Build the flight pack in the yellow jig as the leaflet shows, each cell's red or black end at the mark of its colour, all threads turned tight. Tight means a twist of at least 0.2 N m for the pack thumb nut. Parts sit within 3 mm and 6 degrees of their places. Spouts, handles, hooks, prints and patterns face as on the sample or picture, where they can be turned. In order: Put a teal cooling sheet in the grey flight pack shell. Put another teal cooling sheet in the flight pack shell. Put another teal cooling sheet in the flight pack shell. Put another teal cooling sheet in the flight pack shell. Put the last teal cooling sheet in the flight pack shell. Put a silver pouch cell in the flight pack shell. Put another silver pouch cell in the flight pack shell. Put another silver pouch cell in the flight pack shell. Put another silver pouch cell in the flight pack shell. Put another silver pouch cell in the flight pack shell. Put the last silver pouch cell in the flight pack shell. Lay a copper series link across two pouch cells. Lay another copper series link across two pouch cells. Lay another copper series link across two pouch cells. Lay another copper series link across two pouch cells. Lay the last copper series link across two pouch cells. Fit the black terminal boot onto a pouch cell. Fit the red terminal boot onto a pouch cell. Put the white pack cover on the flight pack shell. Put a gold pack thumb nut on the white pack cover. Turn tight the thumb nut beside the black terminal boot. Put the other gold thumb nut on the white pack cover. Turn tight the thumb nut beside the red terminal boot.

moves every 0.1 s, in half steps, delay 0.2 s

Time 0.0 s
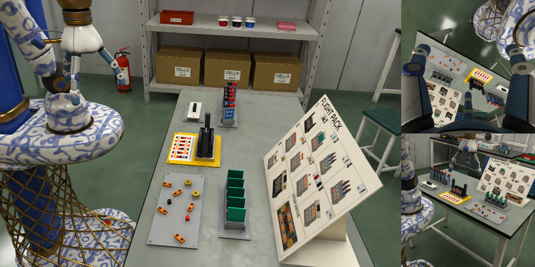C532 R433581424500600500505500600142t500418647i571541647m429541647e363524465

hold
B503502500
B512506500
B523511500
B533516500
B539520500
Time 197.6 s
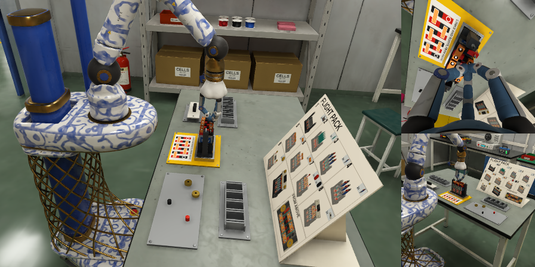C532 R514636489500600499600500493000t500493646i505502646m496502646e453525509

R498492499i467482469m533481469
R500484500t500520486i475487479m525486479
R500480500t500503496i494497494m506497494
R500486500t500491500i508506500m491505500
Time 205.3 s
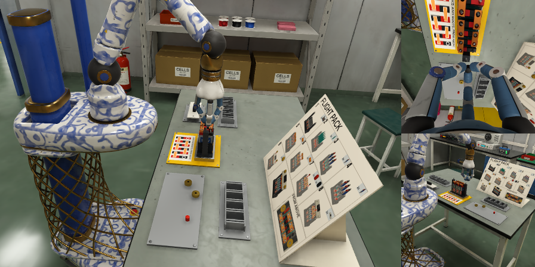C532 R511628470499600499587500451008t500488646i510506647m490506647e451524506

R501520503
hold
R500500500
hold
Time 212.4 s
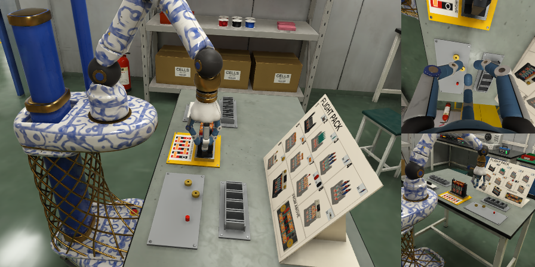C532 R506633439499600501591501458024t500480647i518510647m483510646e462531494

R478538399498494499500
R478544402498494499500
R479550408498494499500
R483556417498494499500
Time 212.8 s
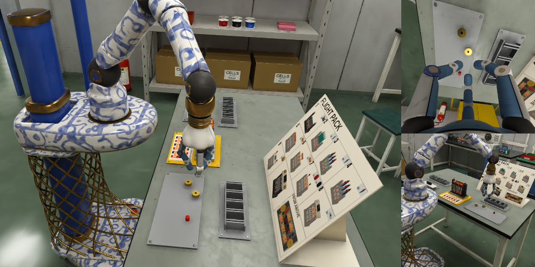C532 R501640418499600501593501463024t500480647i518511647m483510646e469539480

R486560431498494499500
R491552456e515544462
R495540478e512530482
R499520494
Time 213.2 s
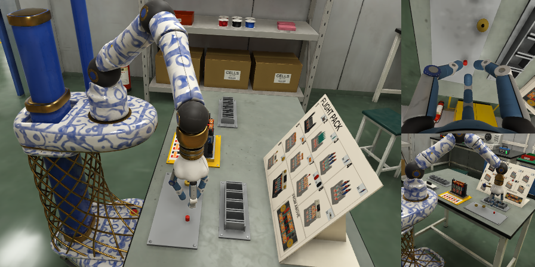C532 R498651400499600501594501467024t500480647i518511647m483510646e472550465

R498506499
hold
R502500501
hold
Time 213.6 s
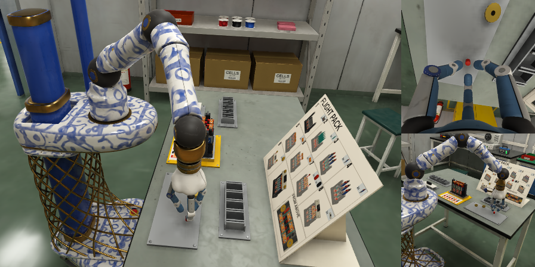C532 R497657397500600501595501468024t500480647i518511647m483510646e473554462

hold
R500504500
R500512500
R500522500
R499528502
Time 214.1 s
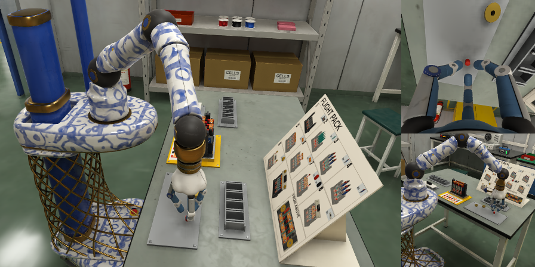C532 R497657397500600500595500468024t500480647i518511647m483510646e474554462

R500524500
R500516500
hold
hold
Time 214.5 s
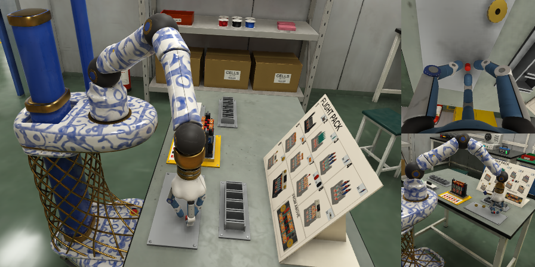C532 R497662397500600500595501468024t500480647i518511647m483510646e474556461

Rt500503500i497498500m502499500
Rt500506500i495497500m504498500
hold
Rt500506500i495497500m504498500
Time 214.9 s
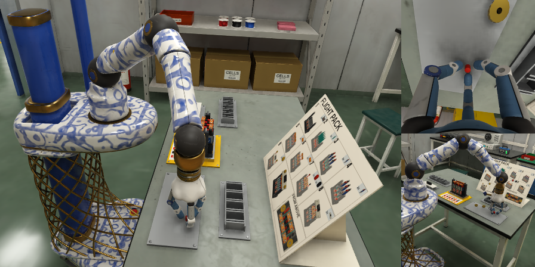C532 R497663397500600500595501468022t500481647i517510647m483510646e475557461

Rt500506500i495497500m504497500
Rt500506500i495497500m504497500
Rt500506500i495497500m504497500
R500500500499500502500t500503498i496498498m503498498
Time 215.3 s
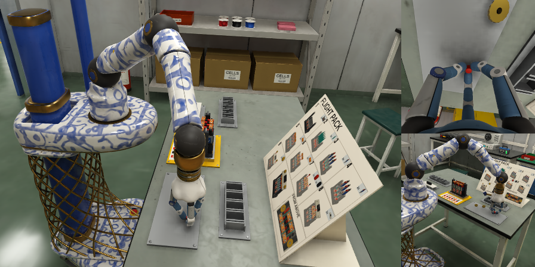C532 R497663397500600500595500468010t500489647i512507647m488507647e475556461

Rt500504497i494497496m506497496
R500498500
R498490499
R500478500
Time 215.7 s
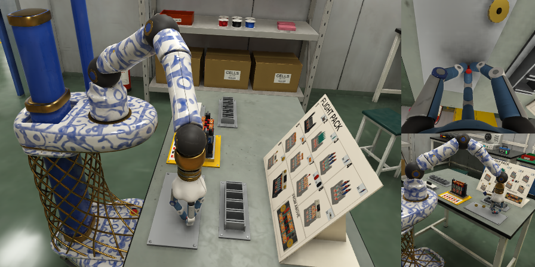C532 R497663397499600500595501468008t500490647i510506647m488507647e475557461

R500470500
R500478500
hold
hold
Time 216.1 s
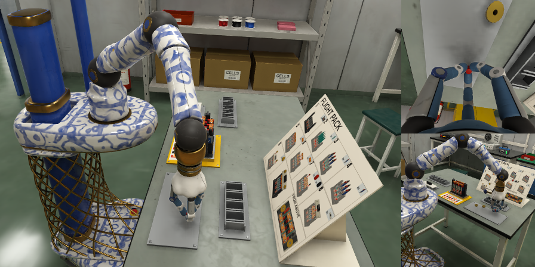C532 R497658397499600500595501468008t500490647i510506647m488507646e474555462

hold
R501480506500498500500
R503458514500496500500
R506440538500492500500
R511432560500488500500
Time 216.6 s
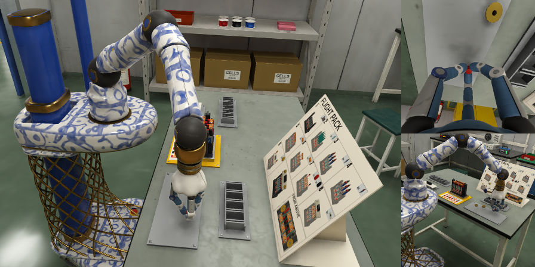C532 R497657397499600500595501468008t500490647i510506647m488507646e473553463

R513434578500484500500
R516440592502482501500
R518448600502480501500
R519456603502478501500
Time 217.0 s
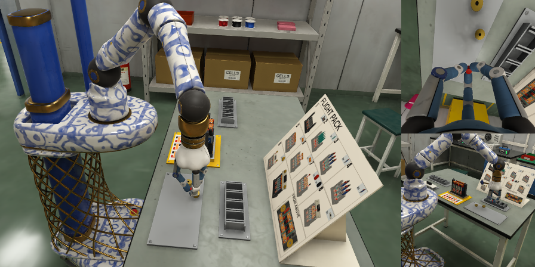C532 R499644408500600499597500476008t500490647i510506647m488507646e469542473

R518462605502478501500
R519466606502478501500e465464561
R520470609502476501500e463468557
R519474610502476501500e461472549
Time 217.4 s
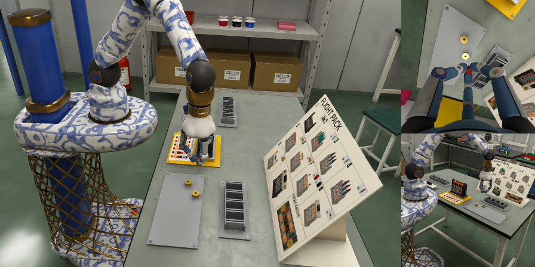C532 R502634430500600499600500491008t500490647i510506647m488507646e462532487

R519478610502478501500
R519480610502478501500
R519484610503476499500
R519490610503476499500
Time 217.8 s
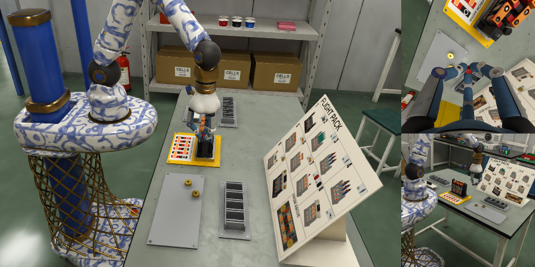C532 R506629452499600499600501507008t500490647i510506647m488507646e453525498

R519496610502478501500
R520502609502478501500
R519514603500478500500
R516524589501482498500
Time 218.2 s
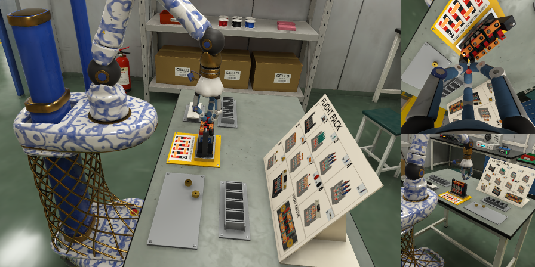C532 R510627476499600499597501524008t500490647i510506647m488507646e447523504

R510530561503488499500
R505530532502492501500
R501520513
hold
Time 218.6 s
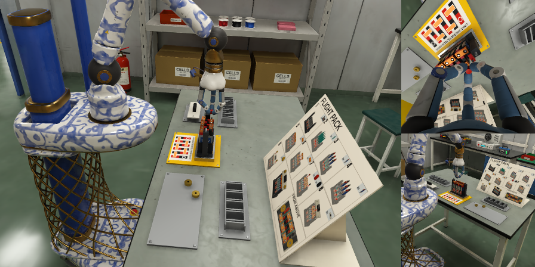C532 R513631494500600499593501536008t500490647i510506647m488507646e448523508

hold
hold
R501502498501502498500
R502504497
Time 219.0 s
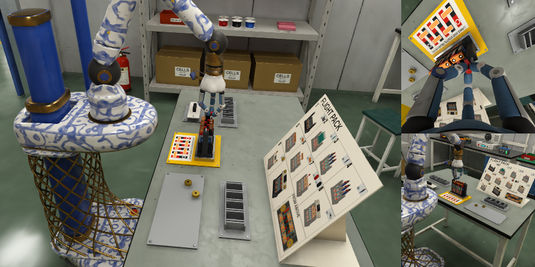C532 R513634496499600500592501538008t500490647i510506647m488507646e449524509

R501508498
R503512499
R500514500
R498516499t500503498i497499499m504498498
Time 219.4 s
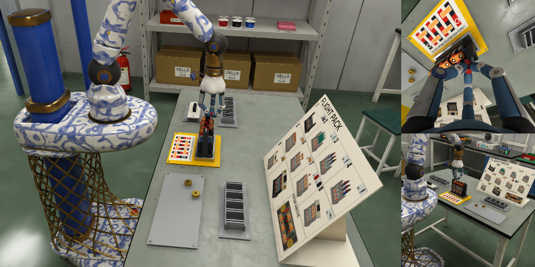C532 R514635495500600500593500537008t500490647i510506647m488507646e450524509

R499516497t500501500i499500501m502499500
Rt500499500i501501502m500501500
Rt500499500i502502502m500501500
Rt500498499i503503502m499501499
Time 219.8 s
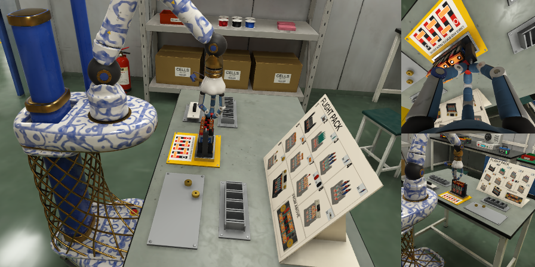C532 R514635496500600501593500537007t500489647i509505644m487507647e451524509

Rt500498499i504503502m499501499
Rt500496500i506504503m497502499
Ri507505504
Ri508506505m499501500
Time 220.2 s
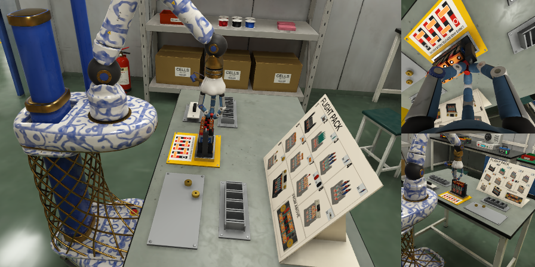C532 R514636496500600501593500537010t500487646i509505643m486508646e451524509

Ri509506506m501500500
Ri509507506
Ri510507507
Ri511508507
R498508499i512509508
R501490498i513509508
R506472499t500503500i508506506m501499501
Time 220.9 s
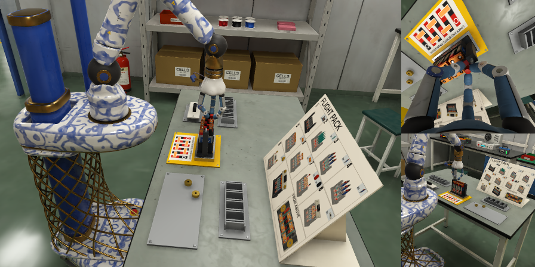C532 R514636495500600501593500537015t500484647i511506643m485509646e451524509

R504474501t500506500i497498501m503498501
Ri490493498
Rt500506500i490493497m505497500
Rt500506500i492495498m505497500
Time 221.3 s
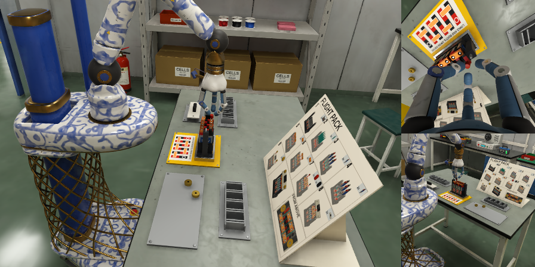C532 R514632495500600500593500537019t500486647i519512649m486508647e449524508

R500502500t500506500i493496499m505497500
R500504500m505497500
R500508500i495497499m505497499
R500512500t500505498i495497498m505497498
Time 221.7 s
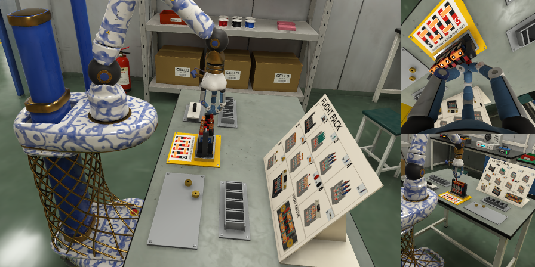C532 R514632495500600500593500537002t500493647i508505647m491505647e449524508

R500518500t500506497i494496496m506496496
R500522500t500509496i491495495m509495495
R500522500
R500516500
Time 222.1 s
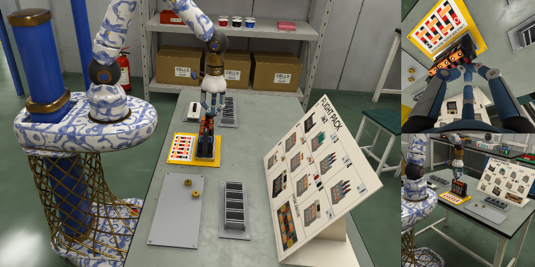C532 R514634495500600500593500537000t500494648i507504648m493504647e450524509

Ri491494494m508494495
R501512498t500508496i490493494m509493494
Rt500509495i489492493m510493493
R500508500t500510495i488492493m512492493
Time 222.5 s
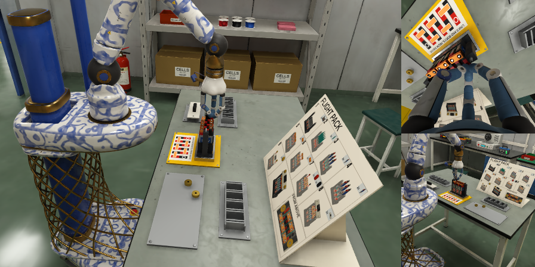C532 R514635495500600500593500537000t500495647i507505648m493505647e451524509

R500500500t500511494i487491491m513491492
R500490500
R500482500t500506496i492494494m508494494
R500480500t500495499i502500498m498500498
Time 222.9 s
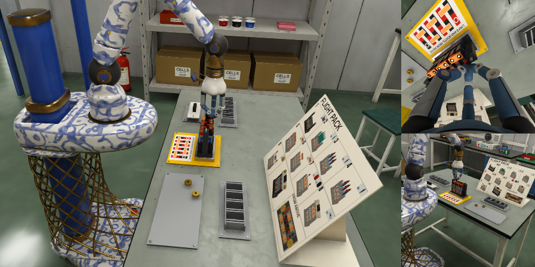C532 R514635495500600500593500537000t500495647i506505647m494505647e451524509

R500484500t500488499i508504499m492504499
R501490498t500489500i509504500m492504500
R501494498i507504501m493504501
hold
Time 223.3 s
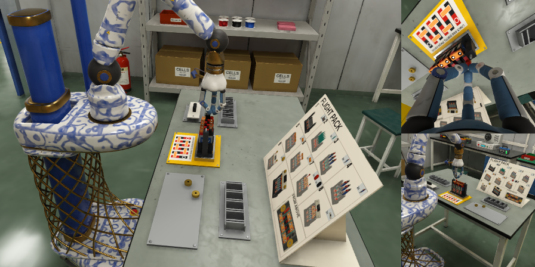C532 R514632495500600500593500537007t500488646i509506646m490506645e449524508

hold
Rt500499500
R499498502t500497500i502501500m498501500
R497490512500502500500t500492500i507504500m493504500
R493484529500506500500
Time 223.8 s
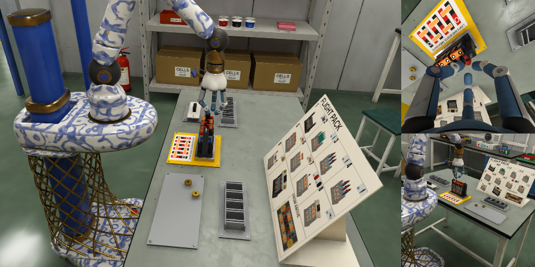C532 R514631495500600500593500537018t500483647i515509647m485509646e449523508

R487488553500512500500
R481500576500516500500
R477512590500518500500
R476518595500520500500
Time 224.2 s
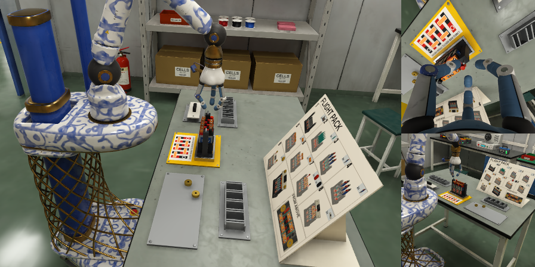C532 R512629503500600500595500532033t500475647i521512646m479512646e445522509

R475524596502522501500
R475530596502522501500
R476534595502520501500e505508539
R477536593500520500500e509510544
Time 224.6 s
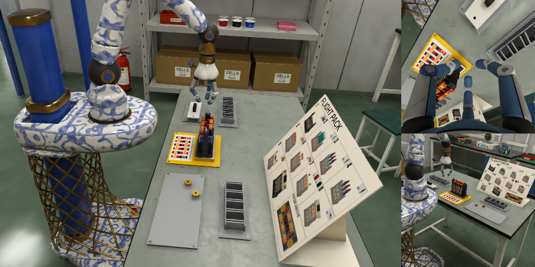C532 R507633523500600499599500517034t500475647i522513647m478513646e443522514

R477540590500520500500
R478542588503520499500
R480546578503518499500
R483546566501514498500
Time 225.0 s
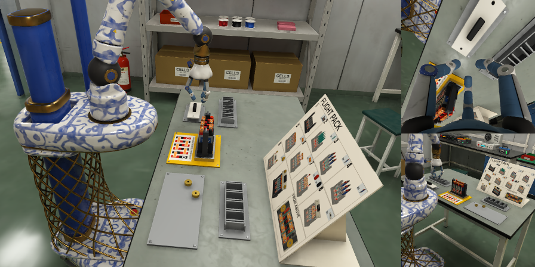C532 R503641542500600499600500503034t500475647i522513647m478513646e445524522

R489540546500508500500
R494530524502504501500
R497518508
hold
